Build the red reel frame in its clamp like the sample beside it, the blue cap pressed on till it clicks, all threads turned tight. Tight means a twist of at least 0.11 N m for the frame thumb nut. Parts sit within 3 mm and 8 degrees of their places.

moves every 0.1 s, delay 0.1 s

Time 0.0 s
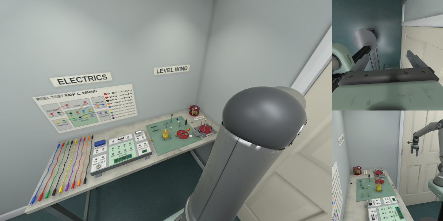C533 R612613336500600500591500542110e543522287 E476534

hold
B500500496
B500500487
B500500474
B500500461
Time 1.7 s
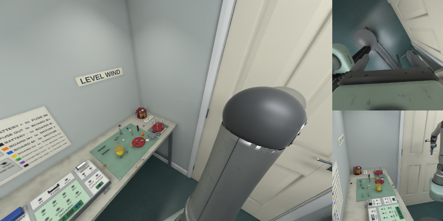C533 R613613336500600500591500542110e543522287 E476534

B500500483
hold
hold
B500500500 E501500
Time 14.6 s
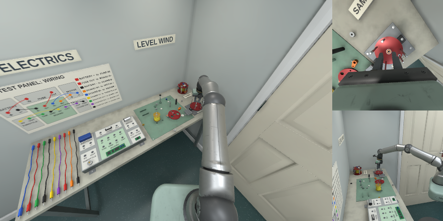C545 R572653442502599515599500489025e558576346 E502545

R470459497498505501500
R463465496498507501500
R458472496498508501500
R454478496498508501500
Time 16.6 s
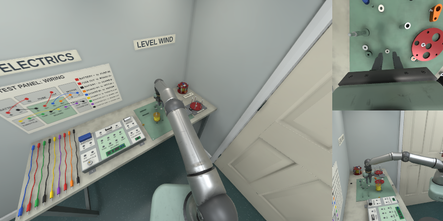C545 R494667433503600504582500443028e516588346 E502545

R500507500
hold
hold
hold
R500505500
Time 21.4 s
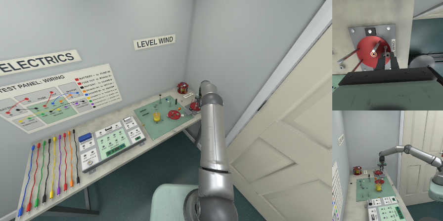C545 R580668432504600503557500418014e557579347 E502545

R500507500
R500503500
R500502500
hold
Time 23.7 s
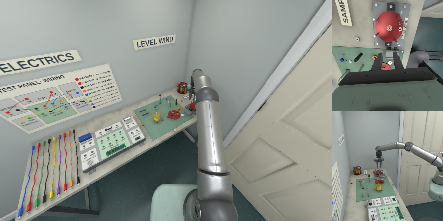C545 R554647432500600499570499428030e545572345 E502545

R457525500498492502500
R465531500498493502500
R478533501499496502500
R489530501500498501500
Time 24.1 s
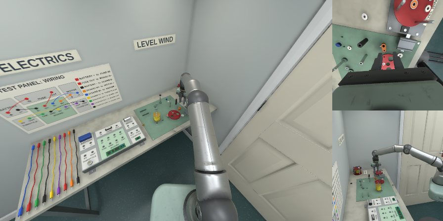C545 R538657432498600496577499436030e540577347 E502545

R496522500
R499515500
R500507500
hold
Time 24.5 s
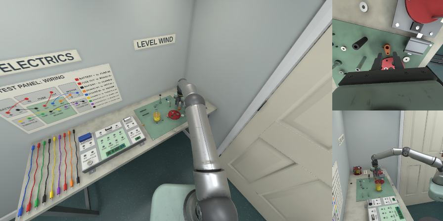C545 R535667432497600496578499438030e538582348 E502545

hold
R500507500
R500514500
R500515500
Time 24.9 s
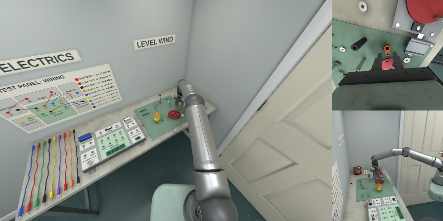C545 R535669432497600496578500438030e538584349 E502545

R500510500
R500505500
hold
hold
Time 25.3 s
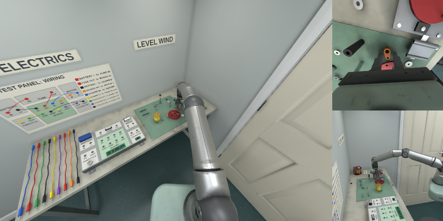C545 R535673432497600496578500438030e538585349 E502545

R500500500500500500470
hold
hold
hold
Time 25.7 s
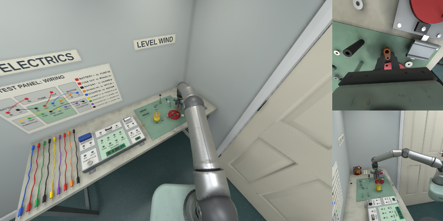C545 R535673432497600496578500438016e538585349 E502545

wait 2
R500491500
R501480500500498500500
R507472500501487500500
R514470501501476501500
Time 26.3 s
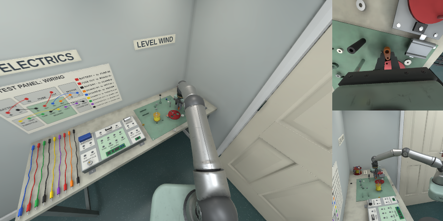C545 R535669432497600496579500439016e539583349 E502545

R519474501501468501500
R521481500502463500500
R521486501502462500500
R521488501501462500500
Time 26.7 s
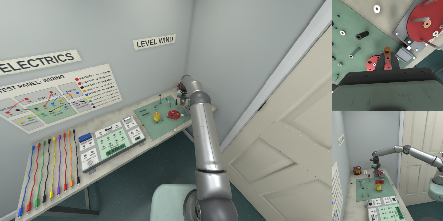C545 R542658433498600497598502480016e544576347 E502545

R522490501501462500500
R522490501502462500500
R521491501502462499500
R521492501501462499500
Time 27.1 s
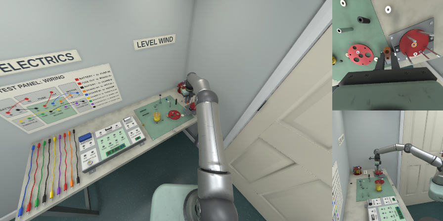C545 R552653433499600499593501537016e551575346 E502545

R521493501501461499500
R522494501501461499500
R521494501501462499500
R521494501500462499500
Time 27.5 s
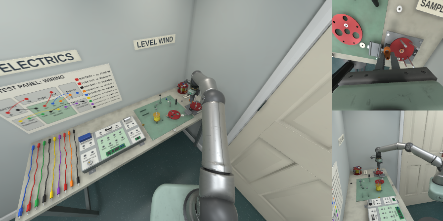C545 R562649434501600501550499586016e559574345 E502545

R521495501500462499500
R521496501501462499500
R522496501501462498500
R521496501500462498500
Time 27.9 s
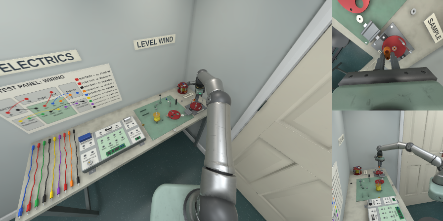C545 R572647434502600502494498600016e565575344 E502545

R520498501500462498500
R520499501500464498500
R517501501500470498500
R513506501500477499500
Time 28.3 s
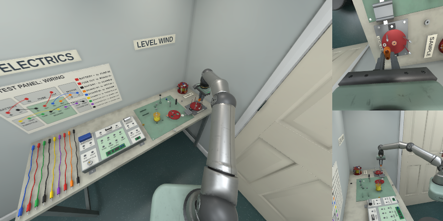C545 R580646435503600503447499585016e569576344 E502545

R507510500500487499500
R502511500
R500507500500499500500
hold
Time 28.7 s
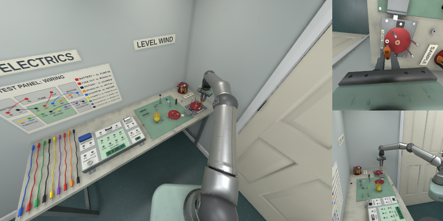C545 R583650435504600504430500571016e571578344 E502545

hold
hold
R500504501
R500507501
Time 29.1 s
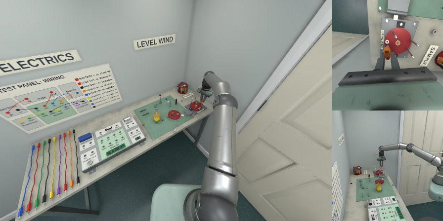C545 R583651435504600504430500571016e571578344 E502545

R499508500
R500507500
R500506500
R500505500
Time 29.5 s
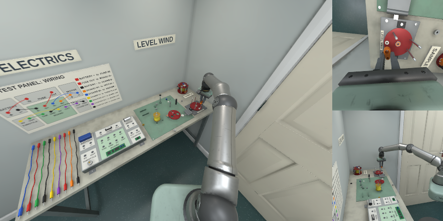C545 R583654435504600504430500571016e571580344 E502545

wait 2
R500500500
hold
R500501500
R500507500
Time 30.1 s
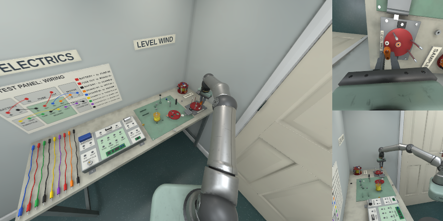C545 R583655435504600504430500571016e571580344 E502545

R500513500
R500518500
R500520500
R500520500
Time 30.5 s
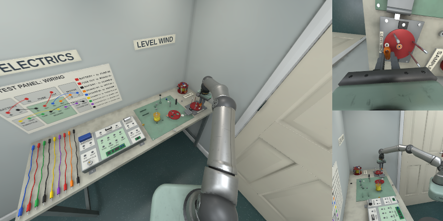C545 R583662435504600504430500571016e572583345 E502545

R500517500
R500512500
R500508500
hold
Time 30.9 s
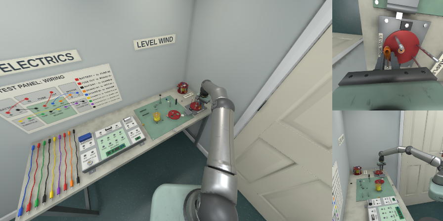C545 R583668435504600504430500571016e572586346 E502545

R500501500
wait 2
R500500500500500500510
R500500500500500500506
hold
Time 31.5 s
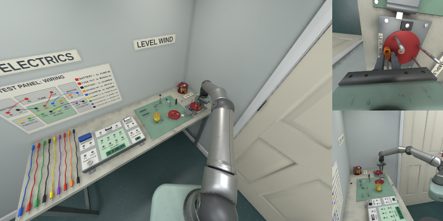C545 R583668435503600504430500571026e572586346 E502545

hold
hold
hold
R500491500
R500480500
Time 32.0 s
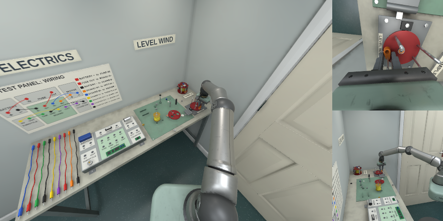C545 R583667435504600504430500571022e572585346 E502545

R500469500
R499464501500502500500
R491466503501510501500
R482473506503520502500
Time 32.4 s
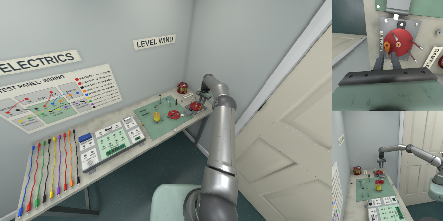C545 R582654435503600504432499574022e571581344 E502545

R473483508504529503500
R467491510504535504505
R465496510504537506500
R466497511505538506500
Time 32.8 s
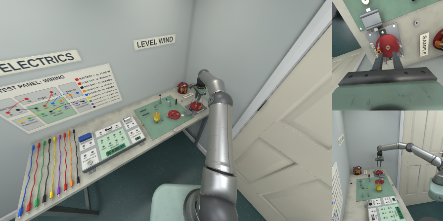C545 R568648439500600510479490597027e563575344 E502545

R466497510504538506500
R465499510504538507500
R466500511504538508500
R466500510503538509500
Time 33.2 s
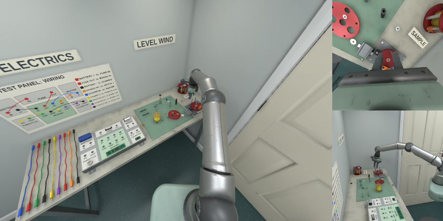C545 R553647444498599517537485592027e555574345 E502545

R465502510503537509500
R466503510503537509500
R467503510502536510500
R468505510502535510500
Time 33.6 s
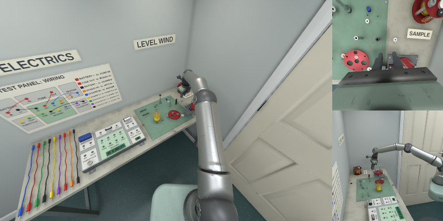C545 R540647448495597522578490562027e548574346 E502545

R473509508502529509500
R479512506502522507500
R490513504501512504500
R496512501500504502500
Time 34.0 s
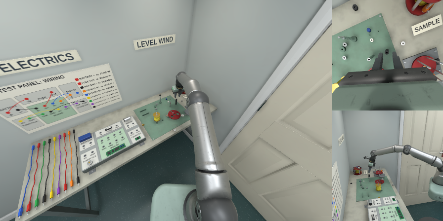C545 R529652451493596527596499527027e541577347 E502545

R500508500
hold
hold
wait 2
R501505500
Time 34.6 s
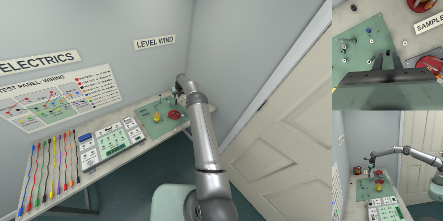C545 R529654451493596527597500525027e541578347 E502545

R501512500
R500516500
R500515500
R500512500
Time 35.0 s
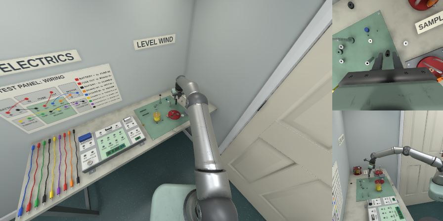C545 R529659451493596527597500526027e541580348 E502545

R500508500
R500504500
hold
hold
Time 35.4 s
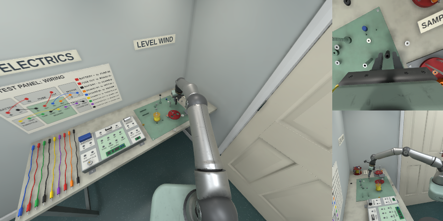C545 R529663451493596527597500526027e541582349 E502545

R500500500500500500473
hold
hold
hold
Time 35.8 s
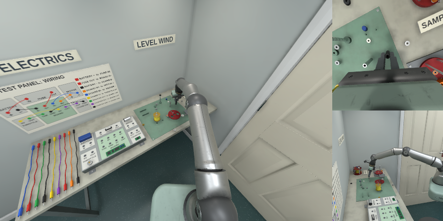C545 R529663451493596527597500526013e541582349 E502545

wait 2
R500490500
R502479500
R511469498500502500500
R523465496499504500500
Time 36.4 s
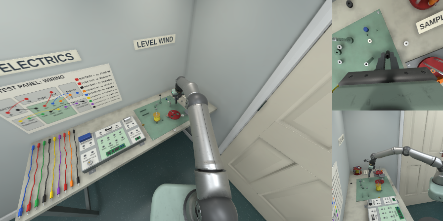C545 R529658451493596527597500526013e541580348 E502545

R536465493499506500500
R544470492500508499500
R548475491500508500500
R550479491499509500500
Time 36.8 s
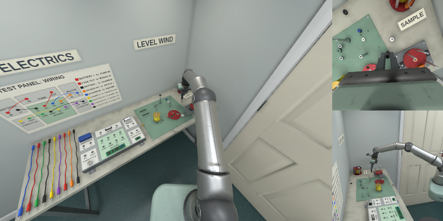C545 R546642448496596527599500515013e549568343 E502545

R552482491499509500500
R551484491500509500500
R551486491500509499500
R549489492500509499500
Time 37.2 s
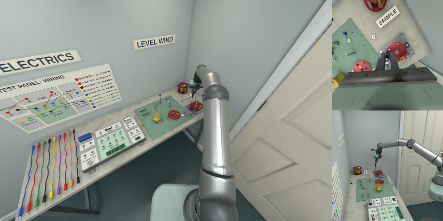C545 R566635445499596527600500503013e556564340 E502545

R541496493500507500500
R533502494500506500500
R518507497
R505511499
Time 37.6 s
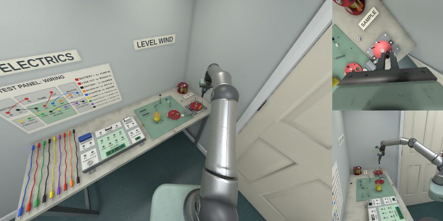C545 R585633442502596527600500492013e564563339 E502545

R499508500
hold
R500500500
hold
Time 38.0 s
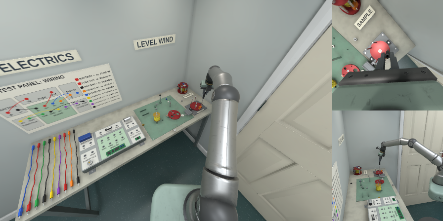C545 R586636441503596527600500491013e564564339 E502545

R500501500
R499504500
R499507500
R500508500
R500507500
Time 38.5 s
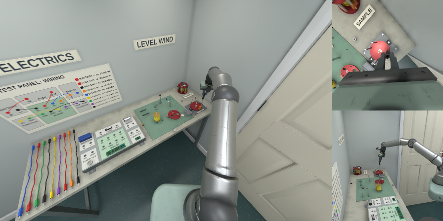C545 R586638441503596527600500491013e564565339 E502545

R500506500
R500504500
R500502500
hold
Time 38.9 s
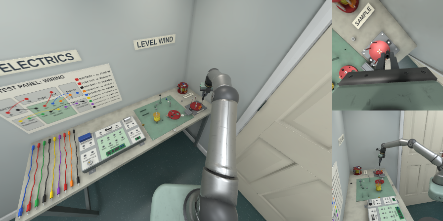C545 R586640441503596527600500491013e564565339 E502545

hold
R500507500
R500514500
R500520500
R500522500
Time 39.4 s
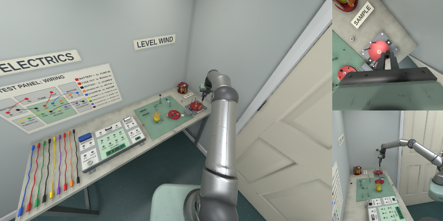C545 R586643441503596527600500491013e564566340 E502545

R500522500
R500521500
R500519500
R500517500
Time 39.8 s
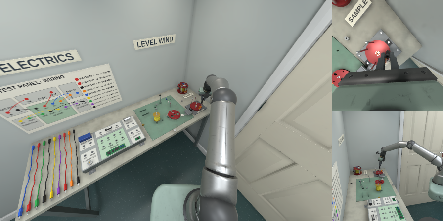C545 R586653441503596527600500491013e565570342 E502545

R500511500
R500508500
hold
hold
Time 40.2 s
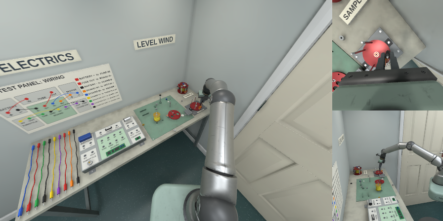C545 R586659441503596527600500491013e565572343 E502545

R500501500500500500510
R500501500500500500507
hold
hold
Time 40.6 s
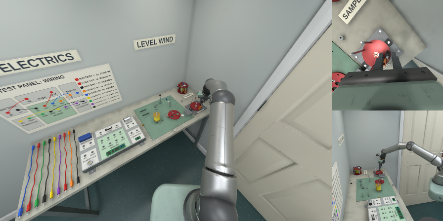C545 R586659441503596527600500491020e565572343 E502545

R500499500
hold
hold
hold
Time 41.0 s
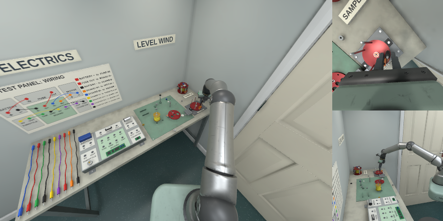C545 R586659441503596527600500491020e565572343 E502545

R500492500
R500482500
R498473500
R494470500
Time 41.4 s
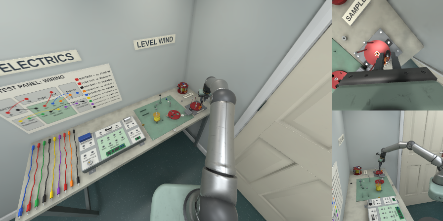C545 R586654441503596527600500491020e565570342 E502545

R477478500499498500500
R459489500498497500504
R450497501497497500500
R450499501497497500500
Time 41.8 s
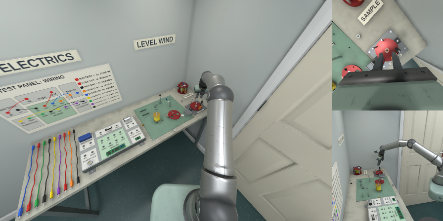C545 R573646441502597525600500494024e560565340 E502545

R450501501498496500500
R449502500498496500500
R449502500497497500500
R450503501497497500500
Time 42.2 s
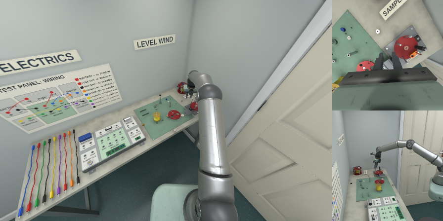C545 R551646441501598521600499500024e549565341 E502545

R450504501498496500500
R450506500498496501500
R452506500498497501500
R456507500498497500500
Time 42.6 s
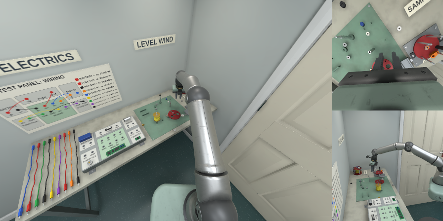C545 R529648441499598518600500505024e538568343 E502545

R464510500498497500500
R474512501
R487512500
R495511500
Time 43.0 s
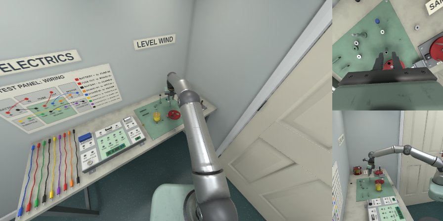C545 R515652441499599516600500508024e531575345 E502545

R500507500
hold
R501499500500499500500
hold
